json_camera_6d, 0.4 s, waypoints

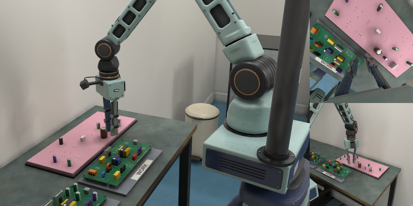R -149 84 1243, 0 92 39, -54 -33 77, 27. Base. Camera 630, 0 -92 -39
{"arm": {"position": [-0.149, 0.084, 1.243], "rotation": [-0.839, 0.210, -0.501, -0.543, -0.330, 0.772], "gripper": 0.027}, "base": [0.000, 0.000, 0.000]}

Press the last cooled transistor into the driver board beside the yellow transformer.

{"arm": {"position": [-0.145, 0.042, 1.344], "rotation": [-0.991, -0.052, 0.120, 0.131, -0.386, 0.913], "gripper": 0.027}, "base": [0.000, 0.000, 0.000]}
